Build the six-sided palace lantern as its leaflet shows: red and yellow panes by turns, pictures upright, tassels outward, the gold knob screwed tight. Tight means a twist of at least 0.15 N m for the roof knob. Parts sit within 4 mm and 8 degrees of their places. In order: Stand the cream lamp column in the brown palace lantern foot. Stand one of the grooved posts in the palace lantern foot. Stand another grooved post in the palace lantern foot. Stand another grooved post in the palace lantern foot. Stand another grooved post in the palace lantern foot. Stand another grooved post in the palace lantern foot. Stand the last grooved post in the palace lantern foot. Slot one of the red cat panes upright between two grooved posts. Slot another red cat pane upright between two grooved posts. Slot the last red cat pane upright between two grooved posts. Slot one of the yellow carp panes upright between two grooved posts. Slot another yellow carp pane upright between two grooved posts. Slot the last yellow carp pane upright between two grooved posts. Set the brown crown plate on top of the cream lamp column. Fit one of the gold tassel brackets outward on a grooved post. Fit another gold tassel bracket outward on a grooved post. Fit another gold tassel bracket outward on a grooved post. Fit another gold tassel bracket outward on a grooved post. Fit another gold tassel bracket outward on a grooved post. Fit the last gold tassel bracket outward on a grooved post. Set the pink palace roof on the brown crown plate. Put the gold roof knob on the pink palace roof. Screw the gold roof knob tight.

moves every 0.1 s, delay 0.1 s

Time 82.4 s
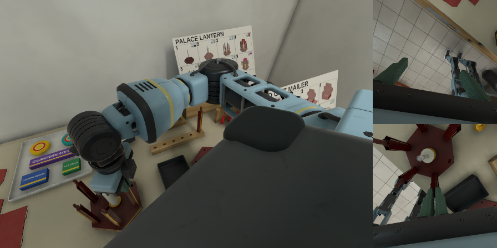C547 R459613298500600500508500600005e521560345 L393565195500600500571500571110e398541125 E455546

R500501500500500500519
hold
hold
hold
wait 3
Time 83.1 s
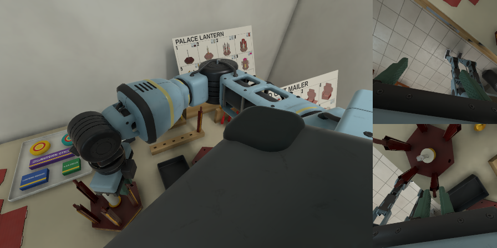C547 R459613298500600500508500600024e521560345 L393565195500600500571500571110e398541125 E455546

hold
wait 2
R500494500
R500487500e500490502
R501480501500501500500
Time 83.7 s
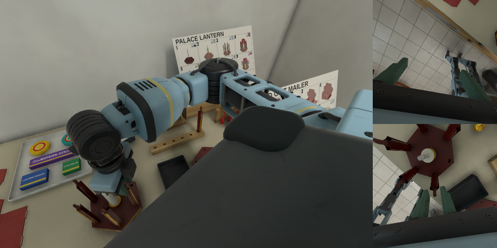C547 R459611298499600500508500600024e521559345 L393565195500600500571500571110e398541125 E455546

R503478503500502500500
R509484512500504500500
R515492522500508500500
R523497533500512500500
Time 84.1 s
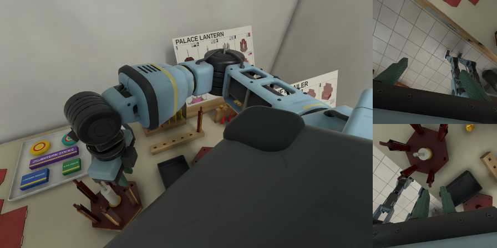C547 R462604302499600500513500599024e523555347 L393565195500600500571500571110e398541125 E455546

R529499541500515500500
R533500546499517499500
R534501548499518499500e554494505
R534500548500519500500
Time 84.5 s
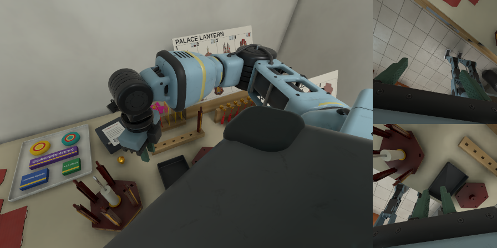C547 R475603320500600499536501593024e543554351 L393565195500600500571500571110e398541125 E455546

R533500548501518500500
R534501548500518499500
R534500548500518500500
R534500548500518500500
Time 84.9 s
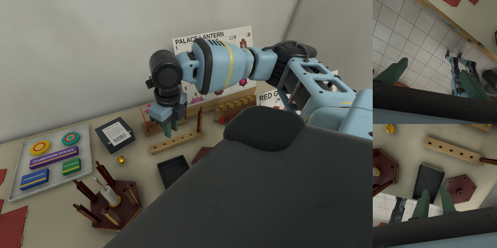C547 R490603342499600499561501579024e565552350 L393565195500600500571500571110e398541125 E455546

R533500548500518499500
R533500548500518499500
R533500547501518500500e523493492
R529500543501516500500
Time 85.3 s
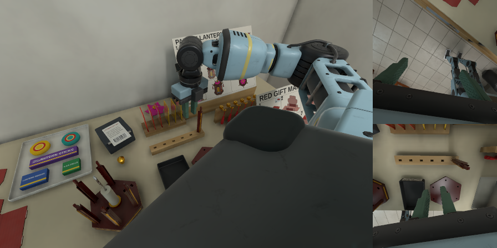C547 R507604366499600499582501557024e582549346 L393565195500600500571500571110e398541125 E455546

R525500536501513500500
R517501525500509500500
R510500515500506500500
R505500507
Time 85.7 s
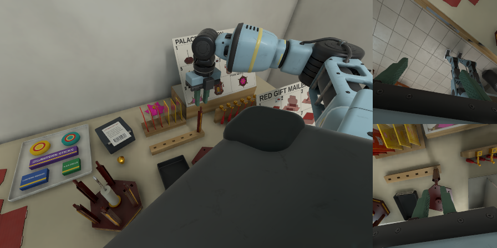C547 R514604377499600499590501544024e585549344 L393565195500600500571500571110e398541125 E455546

hold
hold
hold
R499505500
R498511500
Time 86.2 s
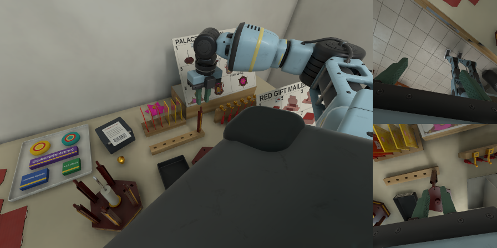C547 R515604378499600499590501543024e585549344 L393565195500600500571500571110e398541125 E455546

R498516499
R499518500
R499517500
R500513500
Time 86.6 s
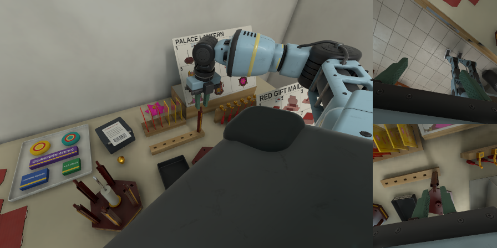C547 R515610378499600499590501543024e585551345 L393565195500600500571500571110e398541125 E455546

R500507500
R500502500
hold
R500500500500500500476
hold
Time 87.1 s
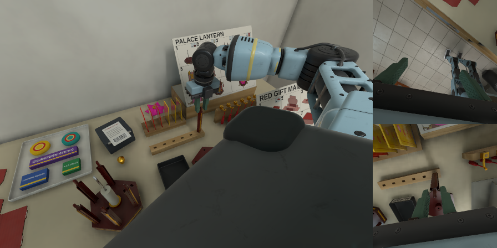C547 R515613378499600499590501543024e584552345 L393565195500600500571500571110e398541125 E455546

hold
hold
hold
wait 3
R500493500
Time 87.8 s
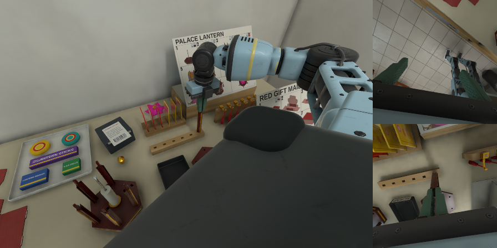C547 R515613378499600499590501543005e584552345 L393565195500600500571500571110e398541125 E455546

R500486500
R499478499
R497472497500498500500
R491471491500492500500
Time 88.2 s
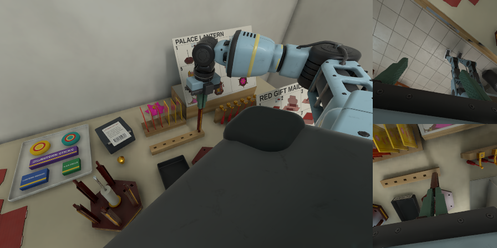C547 R515608378499600499590501543005e585550345 L393565195500600500571500571110e398541125 E455546

R483475483500484500500
R473485473500474499500e484495507
R465495464500466499500
R459500459500462500500
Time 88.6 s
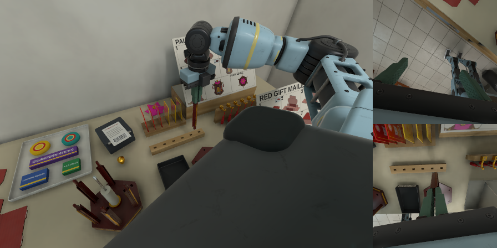C547 R507597370500600500577501564005e580548346 L393565195500600500571500571110e398541125 E455546

R458502458500460500500
R458503457499460500500
R457502457499460500500e458501507
R457502457500460501500e455500505
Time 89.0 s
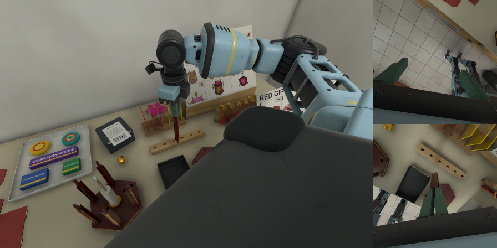C547 R489598352500600500527500596005e566550350 L393565195500600500571500571110e398541125 E455546

R457502457500460501500e451502502
R458504457500460500500e449504499
R458502458500460500500e448502496
R459502459500462500500e449502493
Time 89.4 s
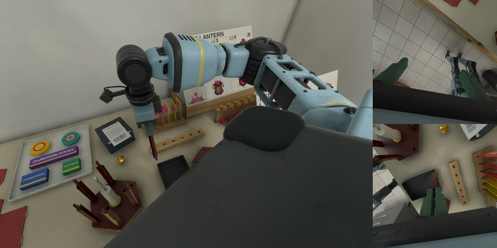C547 R470599333500600500466500594005e544551352 L393565195500600500571500571110e398541125 E455546

R462502462500465501500e454501490
R471504471500472501500
R481509481499481500500
R490513490499490500500
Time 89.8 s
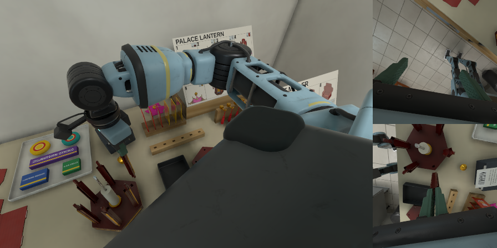C547 R454600316500600501424499564005e524551348 L393565195500600500571500571110e398541125 E455546

R496512497
R500508500
hold
hold
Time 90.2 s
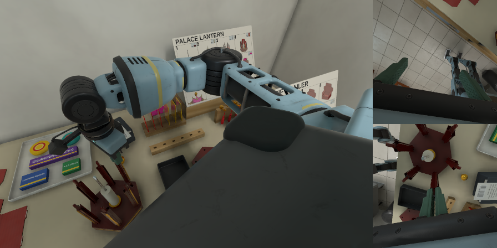C547 R451605314500600500418500557005e521554346 L393565195500600500571500571110e398541125 E455546

R500500500
hold
R500502500
R501504500
R501505500
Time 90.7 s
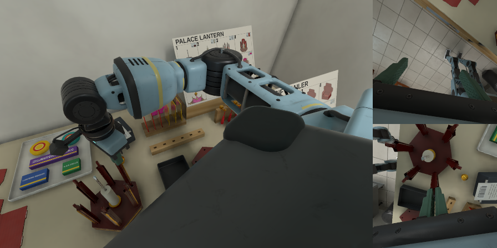C547 R451606314500600500418500557005e521554346 L393565195500600500571500571110e398541125 E455546

R501505501
R501506501
R500506500
R500505500
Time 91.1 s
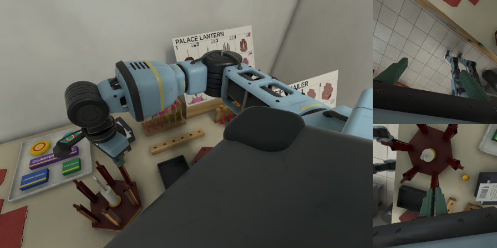C547 R452608314500600500418500558005e522555346 L393565195500600500571500571110e398541125 E455546

R500505500
R500505500
R500505500
R500505500
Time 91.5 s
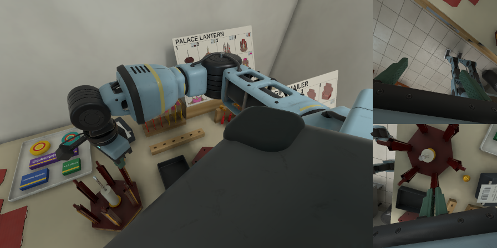C547 R452611314500600500418500558005e522557346 L393565195500600500571500571110e398541125 E455546

R500506500
R500505500
R500505500
hold
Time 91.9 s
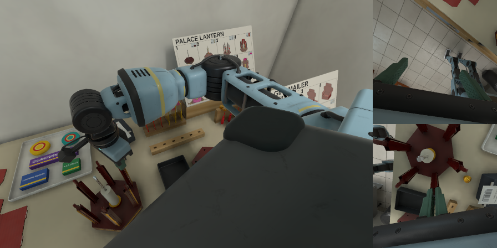C547 R452613314500600500418500558005e522558346 L393565195500600500571500571110e398541125 E455546

R500500500
hold
hold
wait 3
R500500500500500500519
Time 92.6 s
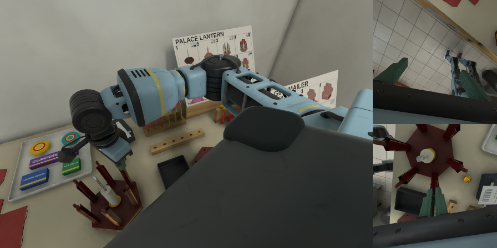C547 R452613314500600500418500558005e522558346 L393565195500600500571500571110e398541125 E455546

hold
R501500499
hold
R500500500
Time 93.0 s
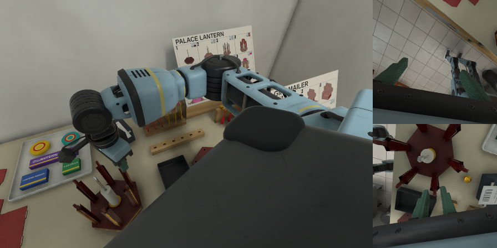C547 R452613314500600500418500557024e522558346 L393565195500600500571500571110e398541125 E455546

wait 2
R500499500
R500494500
R500487500
R500481501500499500500
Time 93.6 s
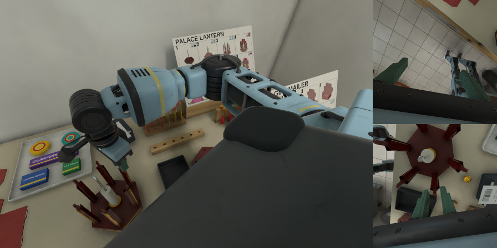C547 R452612314500600500418500558024e522557346 L393565195500600500571500571110e398541125 E455546

R499479504500498500494
R500486514500494500500
R500496525500490500500
R501503538500484500500
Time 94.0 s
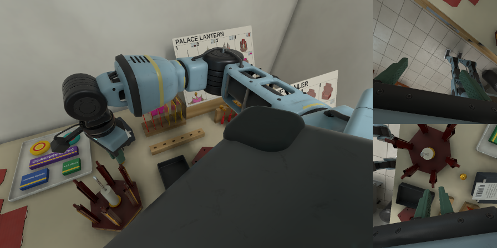C547 R452604317500600500416500554018e523554347 L393565195500600500571500571110e398541125 E455546

R500507549500479500500
R500510555500476500500
R501511558500475500500
R501511559500475500500e506498502
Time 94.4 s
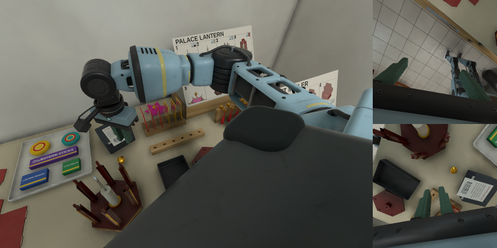C547 R452607337500600500404500527018e528554348 L393565195500600500571500571110e398541125 E455546

R500510559500474501500e500498500
R500509559500474501500e495500498
R500510557500475501500e489500497
R500510551501478500500
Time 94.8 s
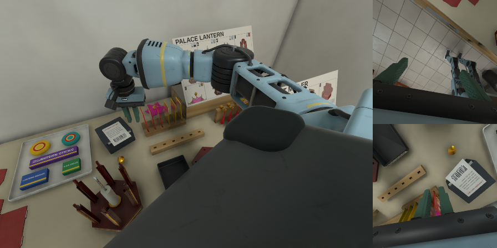C547 R452611363500600499401500488018e528554348 L393565195500600500571500571110e398541125 E455546

R500507544501481500500
R499504531501486501500
R499504518501491501500
R499501508
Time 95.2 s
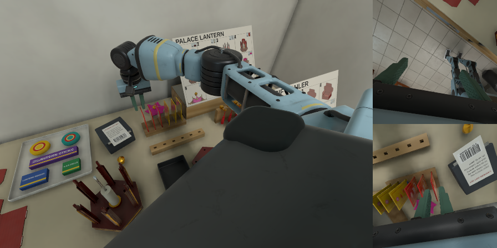C547 R453615382500600499408499461018e521554346 L393565195500600500571500571110e398541125 E455546

R499500502
hold
hold
R500505501501500499500
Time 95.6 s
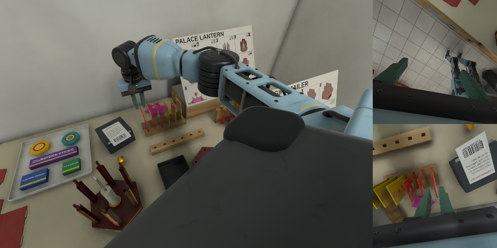C547 R452615384499600500409499457018e520554345 L393565195500600500571500571110e398541125 E455546

R500510501501500498500
R500516501501500497500
R500518501
R500517501
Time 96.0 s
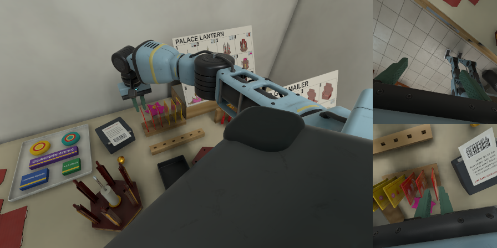C547 R452620384502600501410503457018e517556344 L393565195500600500571500571110e398541125 E455546

R500512501500500499500
R500506500
hold
hold
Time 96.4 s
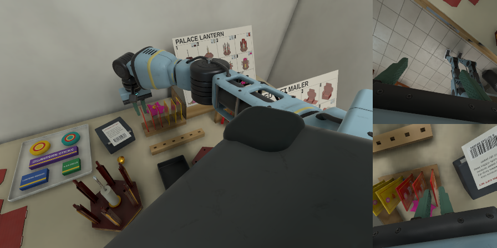C547 R452624384504600501410504457018e515559343 L393565195500600500571500571110e398541125 E455546

R501500500500500500482
hold
R500500500
hold
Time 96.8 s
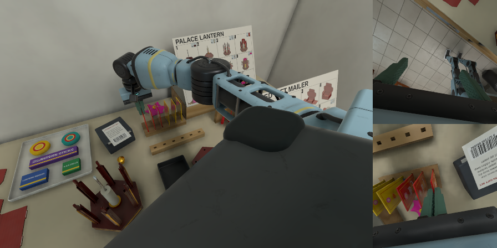C547 R453624384503600501410504457002e515559343 L393565195500600500571500571110e398541125 E455546

hold
hold
R500494500
R499486500
R499478499
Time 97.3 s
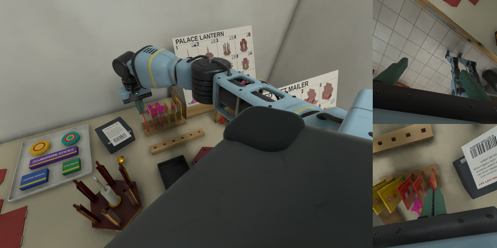C547 R453622384504600501410504457002e515558343 L393565195500600500571500571110e398541125 E455546

R499472496
R498464487500497500500
R498461475500492500500e516480508
R496465462500488500500e517482507
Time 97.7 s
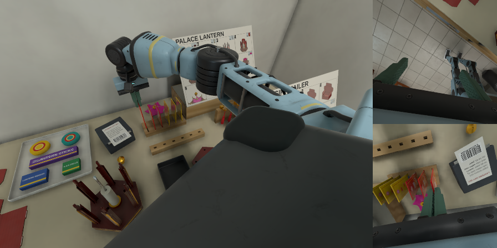C547 R452609380503600502411504454002e519553345 L393565195500600500571500571110e398541125 E455546

R495472452499486500500e513487505
R494476447499485500500
R493475446499484500500
R493475446499483500500
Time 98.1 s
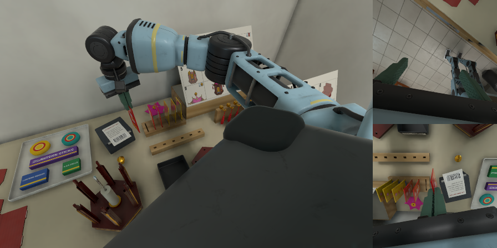C547 R449596359502600503423503436002e524547348 L393565195500600500571500571110e398541125 E455546

R493476445499484500500
R493476445499484500500e490488496
R493476446498484500500e486486495
R493476446498484500500
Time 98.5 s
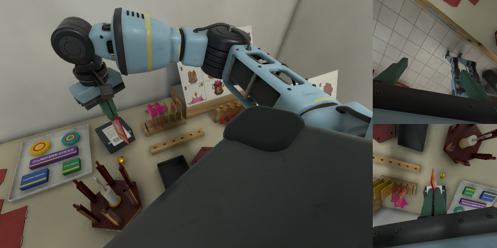C547 R446585335501600503441503419002e522542347 L393565195500600500571500571110e398541125 E455546

R493476446499483500500
R493474446500483500500
R493476446499484500500e478476485
R493477447499484500500e478472483
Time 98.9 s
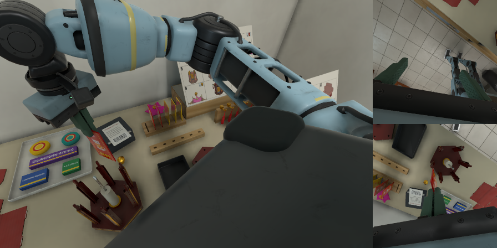C547 R444574311500600502464502407002e513536343 L393565195500600500571500571110e398541125 E455546

R493479448499485500500e476479481
R494490454499487500500
R495499463499489500500
R497516475499492500500
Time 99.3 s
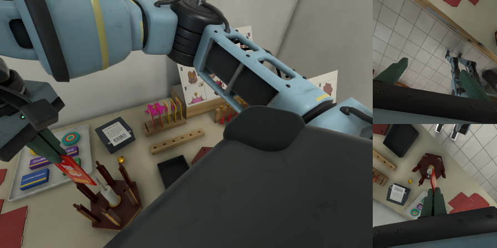C547 R441568290500600501485501401002e503528335 L393565195500600500571500571110e398541125 E455546

R498527485499495500500
R499525493
R500517498
R500508500500500501500
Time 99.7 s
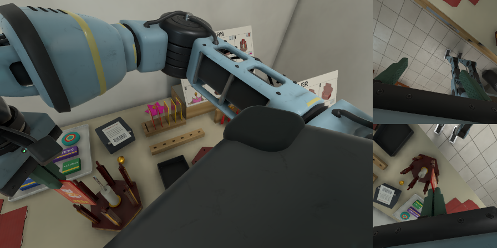C547 R440577284500600500491500400002e499533333 L393565195500600500571500571110e398541125 E455546

hold
hold
R501505500
R502511500
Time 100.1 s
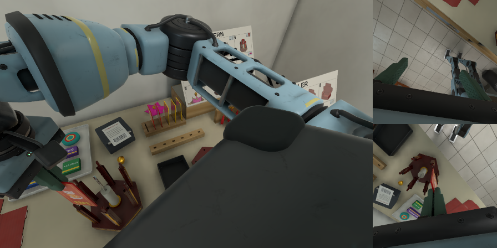C547 R440579284499600500491500400002e499534333 L393565195500600500571500571110e398541125 E455546

R502516500e500505501
R501517500
R500514500
R500511500
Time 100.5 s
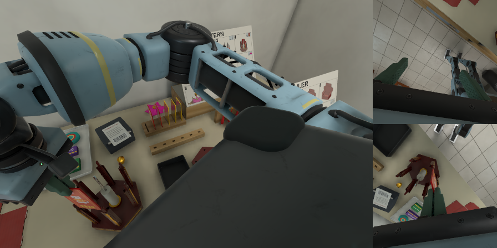C547 R441585284500600500491500400002e499537334 L393565195500600500571500571110e398541125 E455546

R500509499
R500507499
R500504500
hold
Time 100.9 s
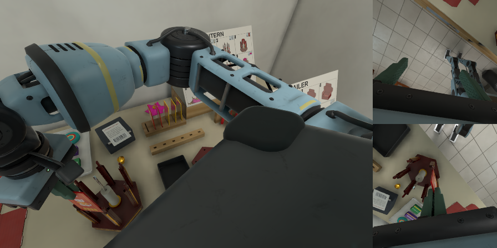C547 R441589284500600500491500400002e499539334 L393565195500600500571500571110e398541125 E455546

hold
hold
R500505500
R500512500
R500521500
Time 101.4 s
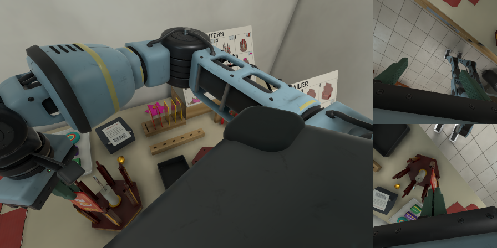C547 R441590284499600500491500400002e499540334 L393565195500600500571500571110e398541125 E455546

R500526500
R500529500
R500530500
R500530500e500513499
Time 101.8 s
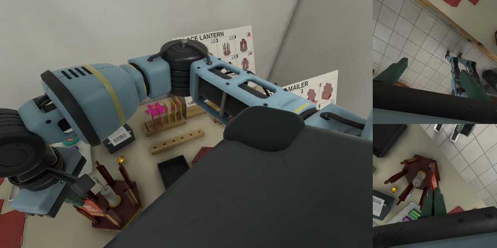C547 R441601284500600500491500400002e499546334 L393565195500600500571500571110e398541125 E455546

R500529500
R500526500
R500523500
R500516500
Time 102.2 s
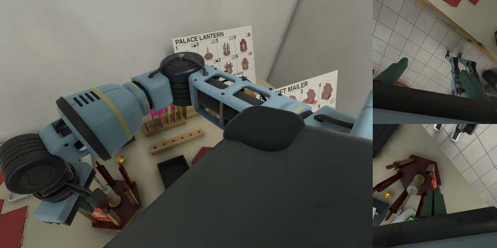C547 R440614284500600500491500400002e499553334 L393565195500600500571500571110e398541125 E455546

R500510500
R500505500
hold
hold
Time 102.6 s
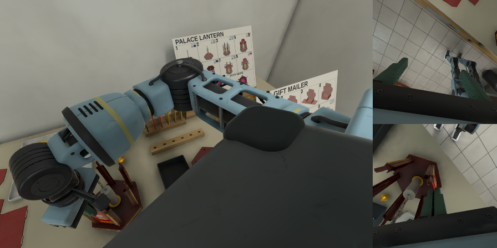C547 R440618284499600500491500400002e499555334 L393565195500600500571500571110e398541125 E455546

R500500500
hold
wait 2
R500500500500500500516
hold
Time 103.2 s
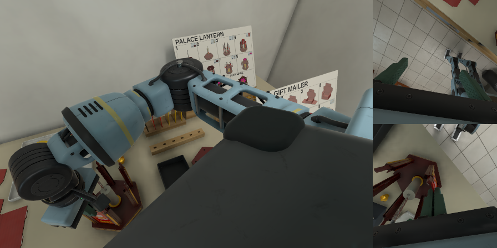C547 R440618284499600500491500400003e499555334 L393565195500600500571500571110e398541125 E455546

hold
hold
hold
hold
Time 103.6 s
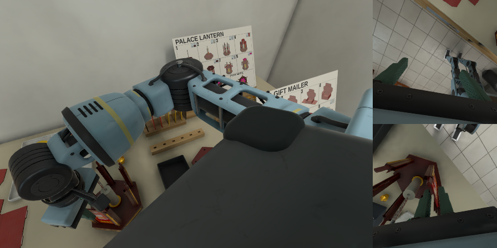C547 R440618284500600500491500400018e499555333 L393565195500600500571500571110e398541125 E455546

R500495500
R500488500
R500479501
R501470503500501500500
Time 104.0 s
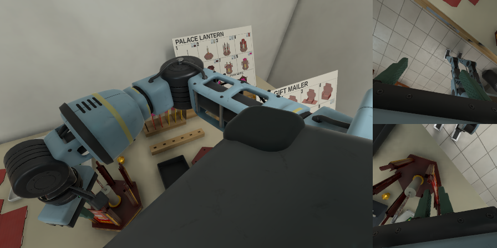C547 R440615284500600500491500400018e499554334 L393565195500600500571500571110e398541125 E455546

R502462510500503500500
R504460519500505499500
R506469532500509500500
R508483544500513500500e527488517
